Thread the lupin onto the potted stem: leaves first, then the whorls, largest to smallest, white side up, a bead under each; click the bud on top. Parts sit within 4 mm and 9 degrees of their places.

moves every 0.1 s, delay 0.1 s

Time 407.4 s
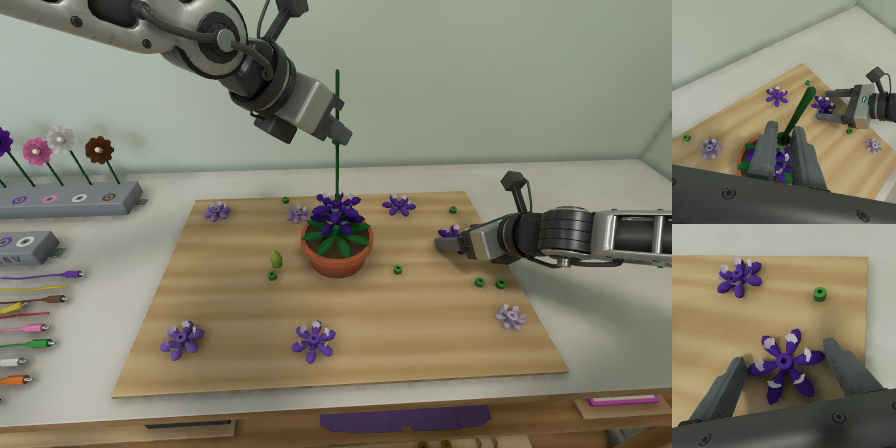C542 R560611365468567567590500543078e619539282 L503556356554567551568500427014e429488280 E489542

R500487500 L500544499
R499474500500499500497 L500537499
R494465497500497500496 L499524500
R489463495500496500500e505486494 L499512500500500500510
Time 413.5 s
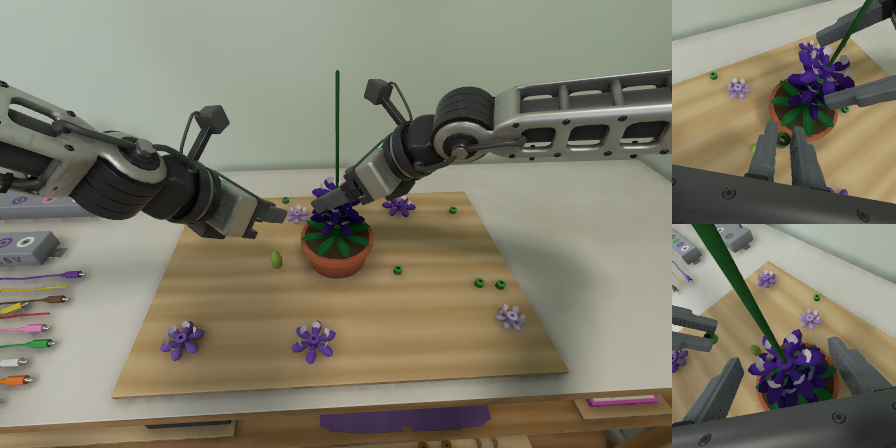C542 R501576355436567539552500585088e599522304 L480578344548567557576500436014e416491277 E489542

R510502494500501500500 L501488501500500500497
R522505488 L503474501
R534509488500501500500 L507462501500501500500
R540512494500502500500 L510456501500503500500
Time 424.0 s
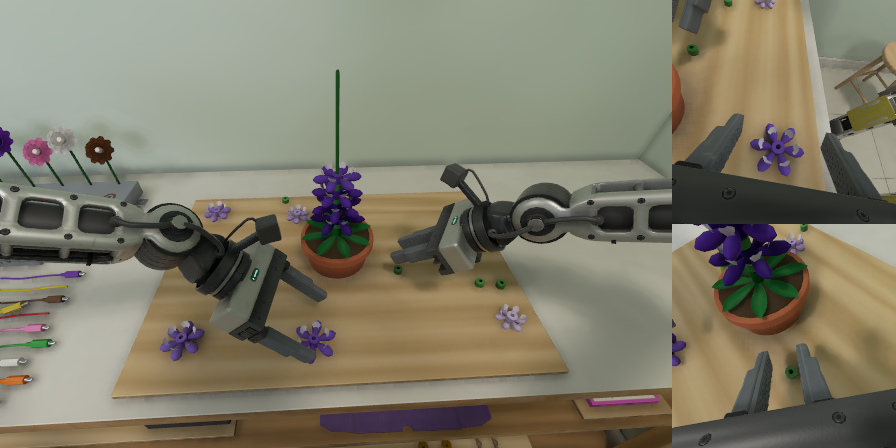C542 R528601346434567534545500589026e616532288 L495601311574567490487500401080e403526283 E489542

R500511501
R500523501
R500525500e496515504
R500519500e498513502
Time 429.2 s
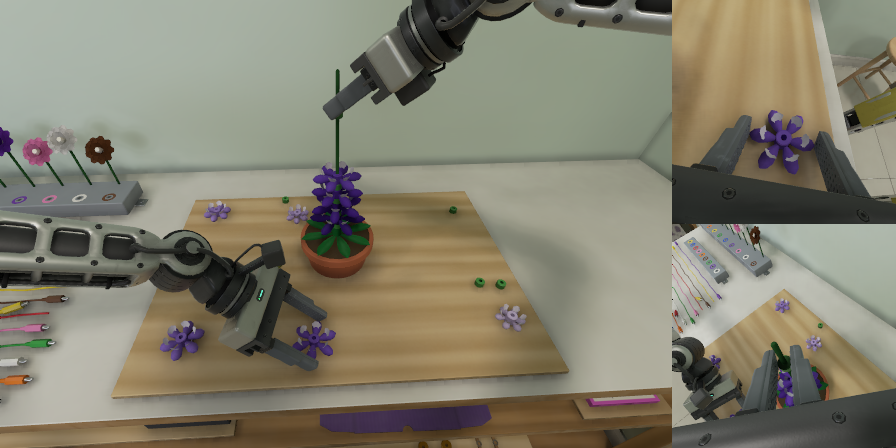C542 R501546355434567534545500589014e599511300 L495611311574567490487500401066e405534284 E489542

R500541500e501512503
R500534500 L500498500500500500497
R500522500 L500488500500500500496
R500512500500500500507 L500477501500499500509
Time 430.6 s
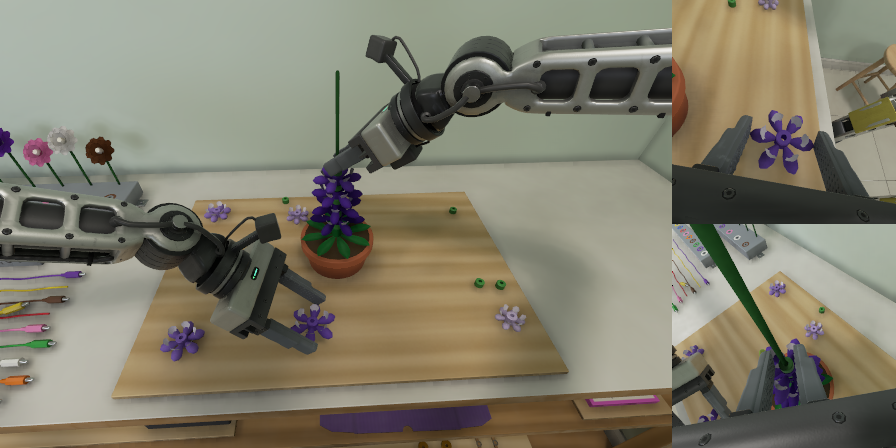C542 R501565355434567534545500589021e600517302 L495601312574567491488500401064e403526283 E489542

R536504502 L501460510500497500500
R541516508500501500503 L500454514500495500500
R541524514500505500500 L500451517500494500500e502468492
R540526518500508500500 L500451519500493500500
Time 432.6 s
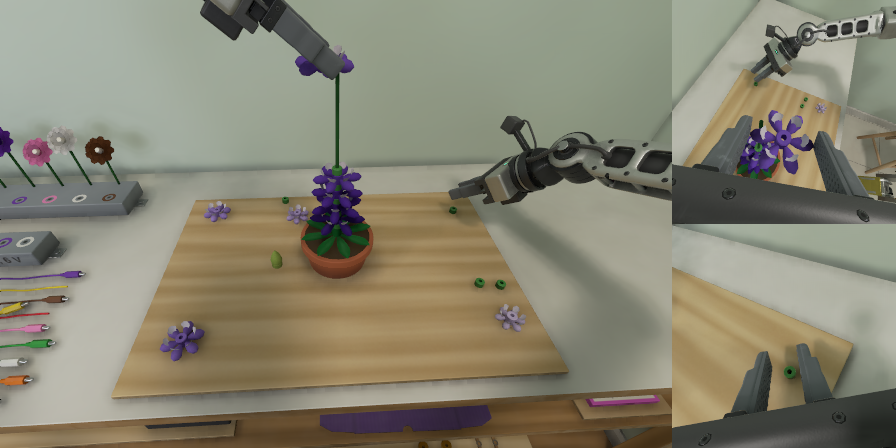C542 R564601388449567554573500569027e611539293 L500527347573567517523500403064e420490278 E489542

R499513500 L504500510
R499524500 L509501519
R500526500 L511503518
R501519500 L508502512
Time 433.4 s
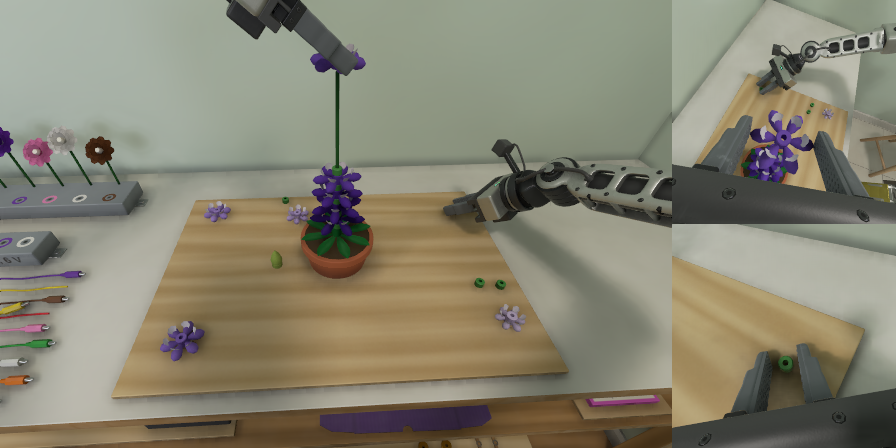C542 R563612388449567554573500569014e609545295 L504529355573567517523500403064e427495284 E489542

R500500500 L500515500
L500519500
L500529500
R500498500 L499538500e495512504
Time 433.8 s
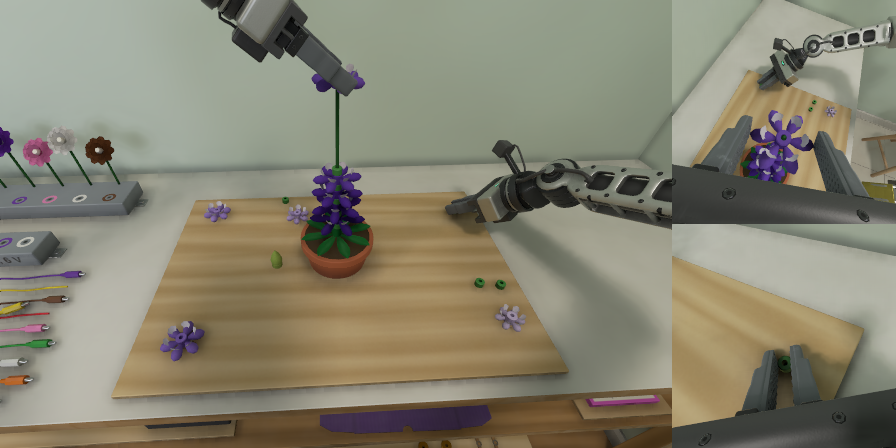C542 R563612388449567554573500569014e609545295 L504535355573567517523500403064e426497285 E489542

R499486500 L500542500
R498472498 L500542500
R492460493499499500500 L500538499
R484454488499498500500 L500532500
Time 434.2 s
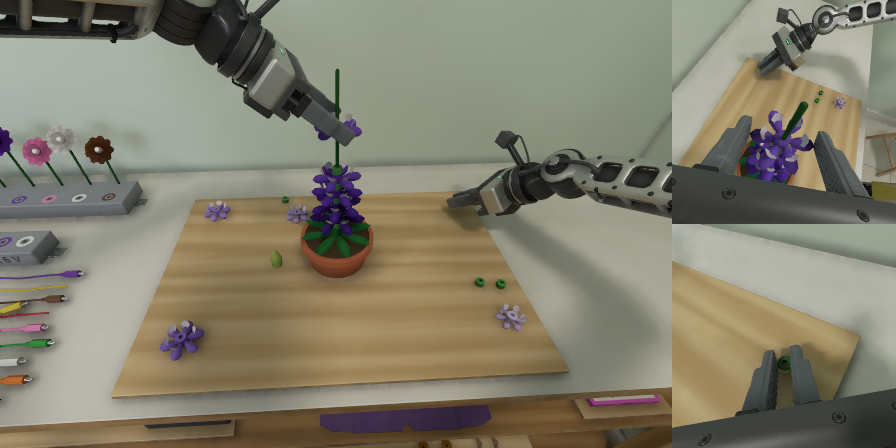C542 R563605387449567555573499569014e611541294 L504552355573567517522500403064e424503287 E489542

R480456485500497500500 L500521500
R480463484500496500500 L499511500500500500512
R482471486
R486479489500498500500 L500501500
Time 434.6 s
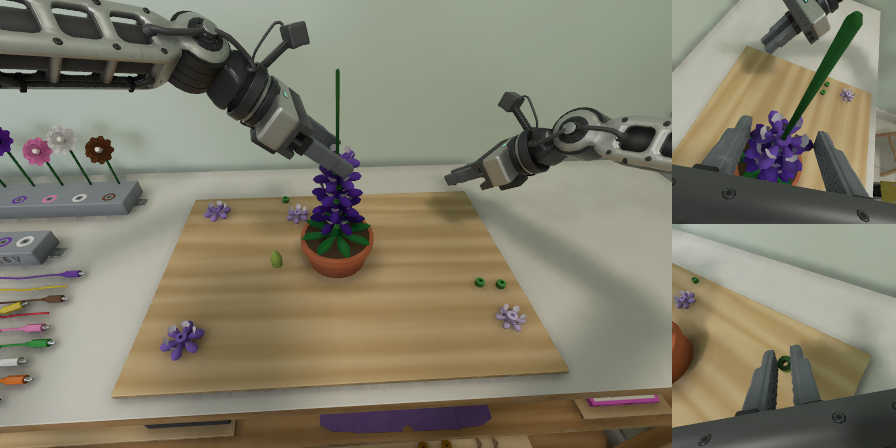C542 R556587382447567552570500571014e615532290 L504562355573567517523500403075e423508289 E489542

R493489495
R498497499
R499499500500499501500
hold
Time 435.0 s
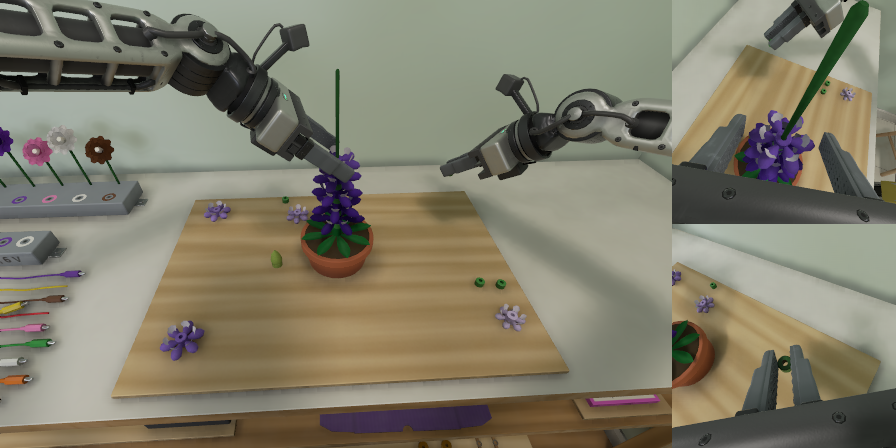C542 R552581379446567551569500572014e615530288 L504562355573567517523500403076e423508289 E489542

R500500500
hold
hold
R496488497e500492499 L488498497
R491474494 L475497492
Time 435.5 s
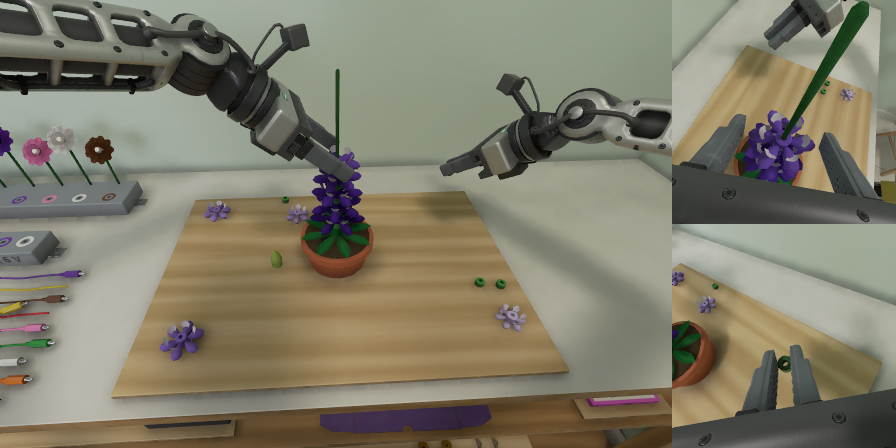C542 R552581379445567551568500573014e616531288 L504562355573567517523500403076e423508289 E489542

R483463487500498499500 L464503484500502500500
R475460480499496499500 L462512477500504500500e466501483
R471458478500496500500 L462520473500505500500
R470458477500495500500 L464523472500506500500
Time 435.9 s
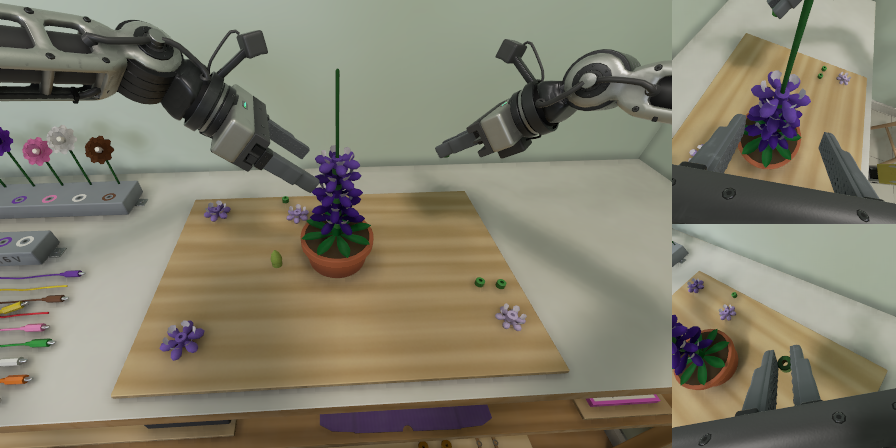C542 R545567373445567549566500575014e616525287 L490564348573567515520500402076e411508283 E489542

R470460477500495500500 L466526471499506500500
R470460477500495500500 L467526471499506500500
R469459477500495501500 L467526470500506501500
R469459477499495501500 L466525470500506501500e476512478
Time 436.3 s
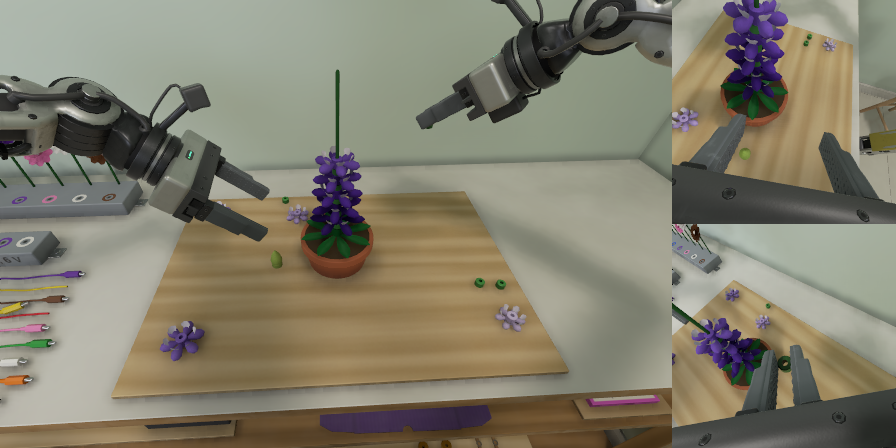C542 R530547362441567545560499580014e614518288 L473576334574567508510500401076e394515272 E489542

R468460478499495500500e487478507 L466525470500506500500e477512478
R467463480500495500500 L467526471499507500500e479514477
R466471487500496500500 L467526471499507500500e481517478
R467482495500497500500 L468526472500506500500e481520475
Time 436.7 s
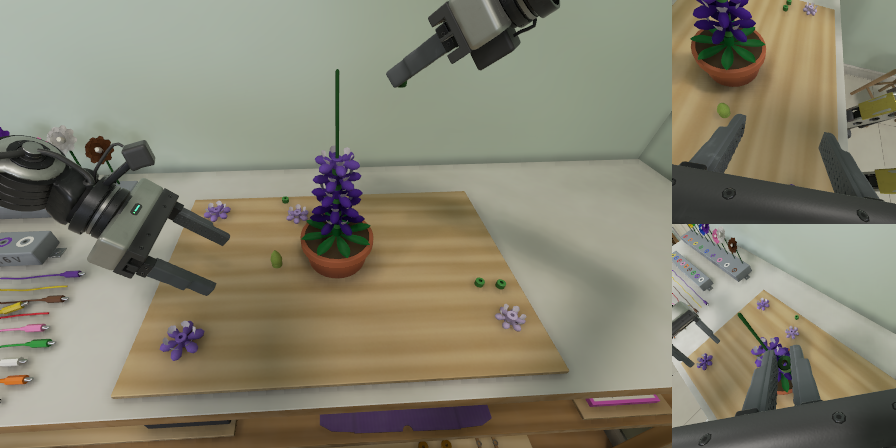C542 R518532354438567541555500583014e610511291 L461586323574567502502500400076e387520265 E489542

R473491501 L472525476500504500500
R482497504 L479524481500503500500
R491500503 L488520489
L495516496
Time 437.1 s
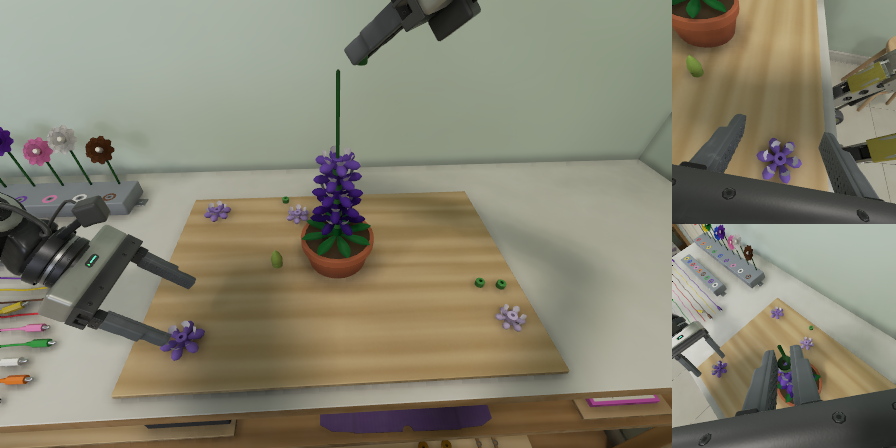C542 R507527353437567539553500585014e602505296 L449596313575567497496500400076e380527256 E489542

L498509499
L500502500
hold
hold
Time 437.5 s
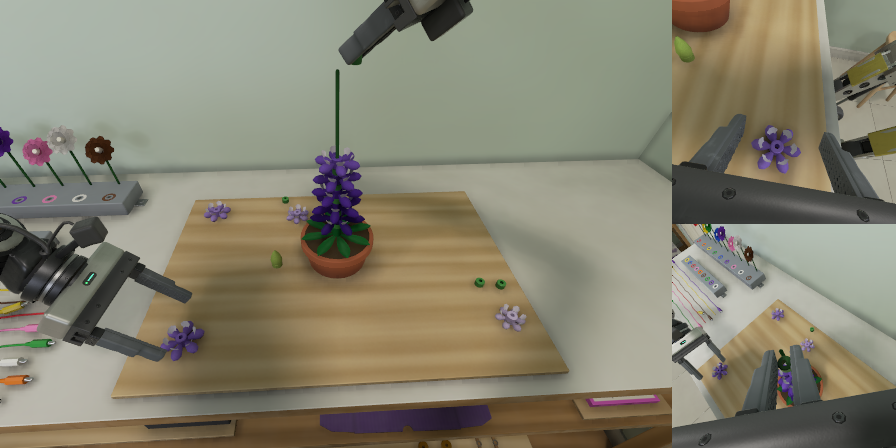C542 R506527353437567539553500585014e601505296 L447601311574567497495500400076e380529256 E489542

R490501504 L500512501500500500497
R482502506 L500522501
R485505505 L500524501
R495506502 L500519501500500500497
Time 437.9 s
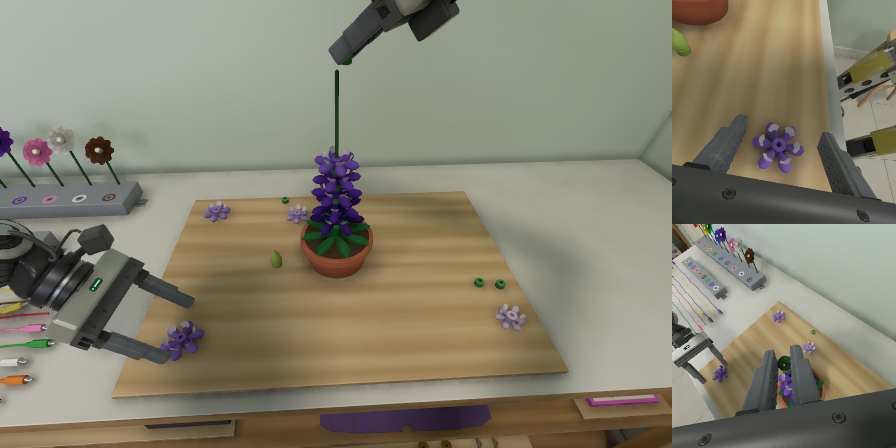C542 R502528355437567539553500585014e598504298 L447605312574567496495500400073e381532257 E489542

R501508500 L500511500
R501511499 L500505500500500501497
R500516500
R500523500 L500500500500500500497
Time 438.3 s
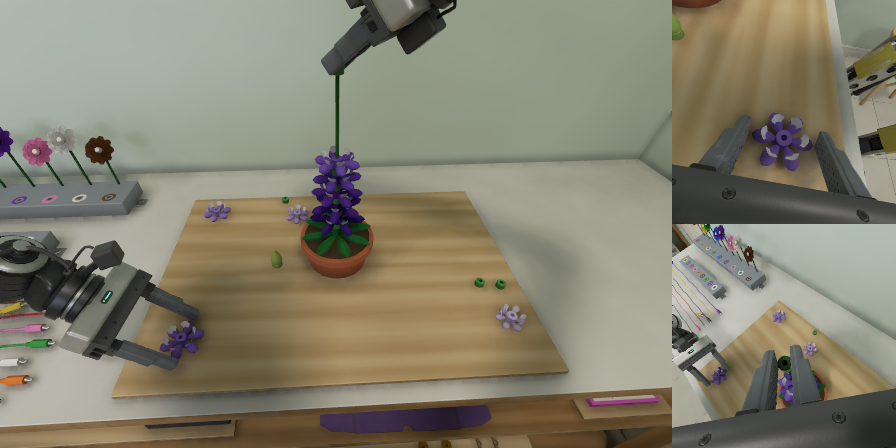C542 R501531355437567539553500585014e598505299 L447611312574567496495500400067e381535259 E489542

R500535500 L500500500
R500545500e503512503 L500500500500500500497
R500545500
R500538499 L500500500500500500497
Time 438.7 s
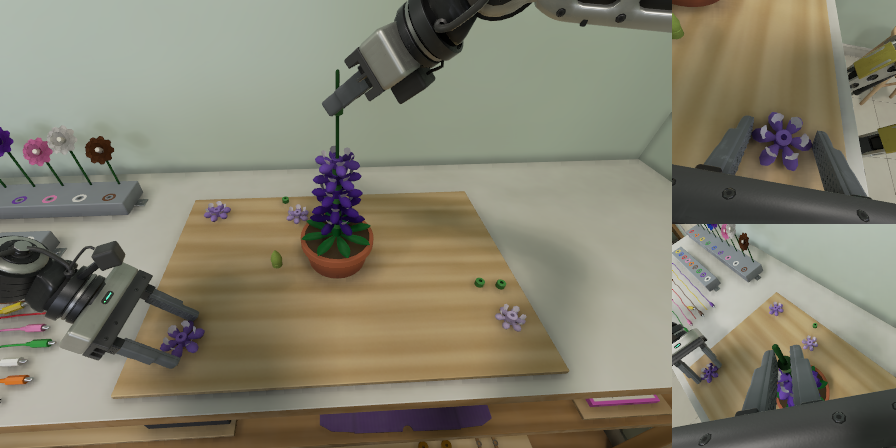C542 R501548355437567539553500585014e599511301 L447611312574567496495500400061e382535259 E489542

R500525499
R500514500500500500507
hold
hold
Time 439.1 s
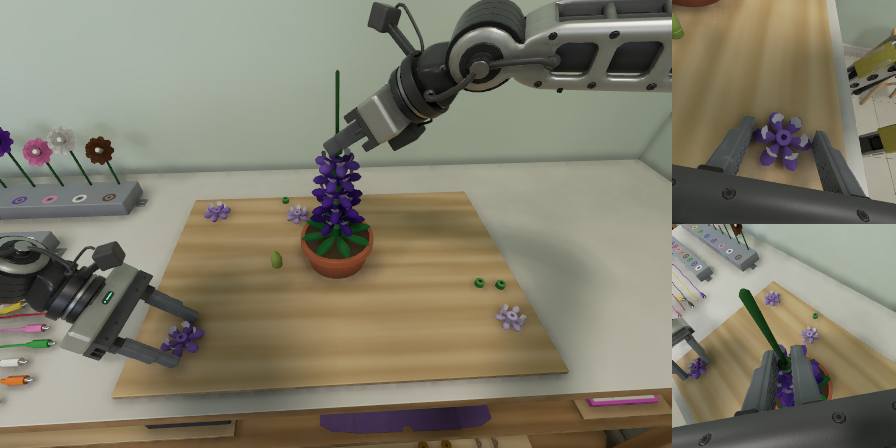C542 R501558355437567539553500585021e600514301 L447611312574567496495500400060e382535259 E489542

hold
hold
hold
R510496494 L500487500
R522494488500500500503 L502473501
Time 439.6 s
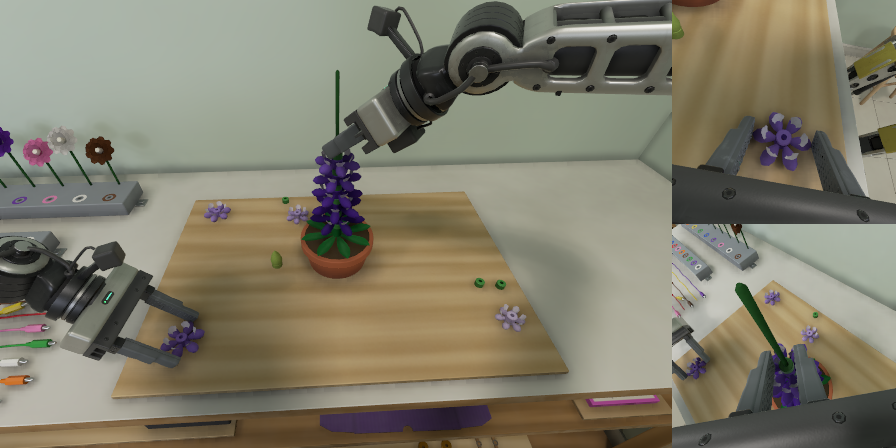C542 R501558355437567539553500585021e600514301 L447611312574567496495500400059e382535259 E489542

R534499484 L508460505500499500500e499478497
R540508484500501500503 L515455509500498500500
R542518488500502500500 L521454512500497500500
R541525491 L525455514500496500500
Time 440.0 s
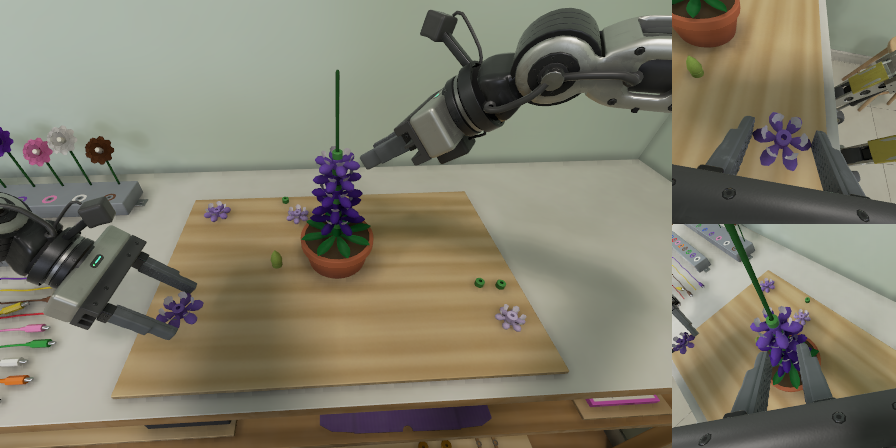C542 R516559348437566540554500584027e611518292 L452593314574567498497500400059e381527257 E489542

R539530493499502500500 L526457516500495500500
R538531494 L527457516500495500500e512475511
R538532494500502499500 L528458516500495500500e514474512
R538532495 L528458516500495500500e515476512
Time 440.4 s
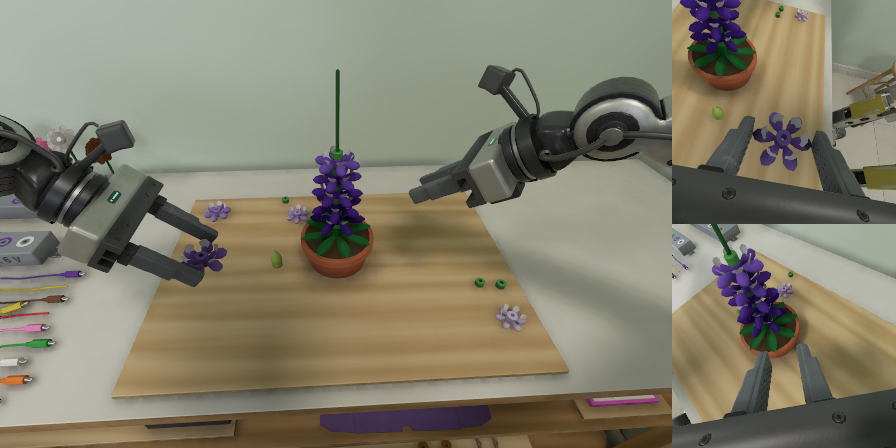C542 R535573345439567542557500582027e623529275 L465572322574567504505500400059e386514262 E489542

R538532495500502500500 L527458516500495499500e516477511
R538533496500502500500 L527458517500495499500
R537534496500502500500 L528458517500495500500
R535533496500502500500 L528458517500495500500
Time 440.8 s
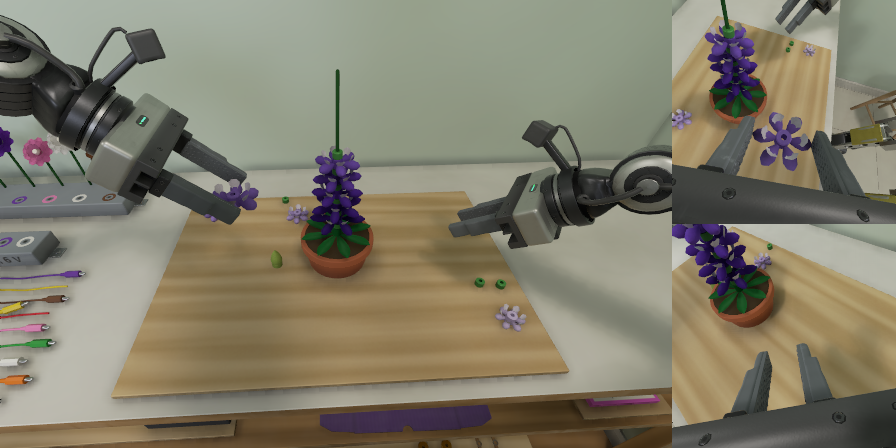C542 R549585343440567544558500581027e627533266 L475556328574567509512500401059e392507266 E489542

R530531495 L527458516500496500500
R523527494 L527459517500496500500
R513521493 L528460519500495500500e529478510
R506514493 L529462521501495499500e531480510
